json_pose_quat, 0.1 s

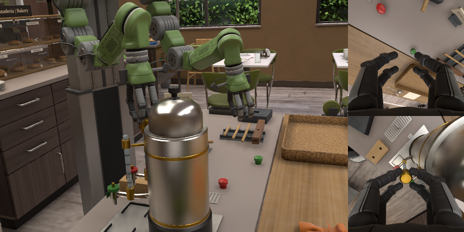R 551 -294 1048, 5 0 -100, 95 -30 5, 13, tips 19 -14 146, 18 14 147, -18 15 146, -18 -15 146. L 590 115 960, 10 14 -98, -82 57 0, 34, tips 19 25 147, 18 -25 146, -18 -25 147, -18 25 147. Base. Camera 1271 -882 1331, -68 67 -29, 71 70 -5
{"right": {"position": [0.551, -0.294, 1.048], "rotation": [0.016, 0.807, 0.589, 0.021], "gripper": 0.013, "thumb": [0.019, -0.014, 0.146], "index": [0.018, 0.014, 0.147], "middle": [-0.018, 0.015, 0.146], "ring": [-0.018, -0.015, 0.146]}, "left": {"position": [0.590, 0.115, 0.960], "rotation": [0.077, -0.460, 0.884, 0.041], "gripper": 0.034, "thumb": [0.019, 0.025, 0.147], "index": [0.018, -0.025, 0.146], "middle": [-0.018, -0.025, 0.147], "ring": [-0.018, 0.025, 0.147]}, "base": [0.000, 0.000, 0.000]}

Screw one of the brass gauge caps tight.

{"right": {"position": [0.552, -0.295, 1.052], "rotation": [0.021, 0.647, 0.762, 0.016], "gripper": 0.020, "thumb": [0.018, -0.018, 0.147], "index": [0.018, 0.018, 0.147], "middle": [-0.018, 0.018, 0.146], "ring": [-0.018, -0.019, 0.146]}, "left": {"gripper": 0.033}}
